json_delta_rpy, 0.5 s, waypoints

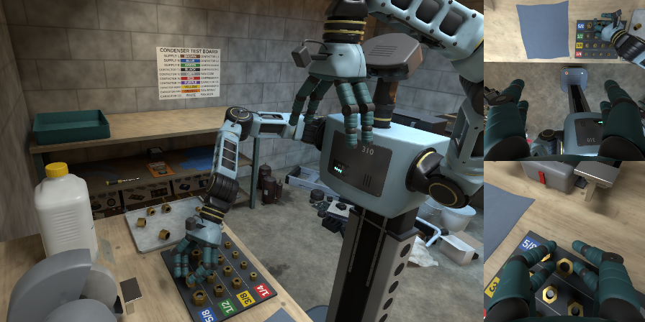R 631 -18 62, 55 33 -77, 50 -86 -1, 21, tips 19 -19 131, 19 19 131, -19 20 131, -19 -20 131. L 443 158 452, 0 0 -100, 0 -100 0, 112, tips 19 66 131, 19 -66 131, -19 -66 131, -19 66 131. Base. Camera 819 489 581, -49 -78 -38, -86 52 5

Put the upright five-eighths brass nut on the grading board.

{"right": {"position": {"x": 0.4, "y": -0.3, "z": -7.6}, "rotation": {"roll": -0.4, "pitch": -0.3, "yaw": 0.5}, "thumb": {"thumb_x": 0.0, "thumb_y": -0.6, "thumb_z": 0.2}, "middle": {"middle_x": 0.0, "middle_y": -8.1, "middle_z": -2.0}, "ring": {"ring_x": 0.0, "ring_y": 8.0, "ring_z": -2.0}}, "left": {"position": {"x": -0.2, "y": 0.0, "z": 0.1}}, "base": {"forward": -0.1, "left": 0.0, "turn_left": 0.0}}
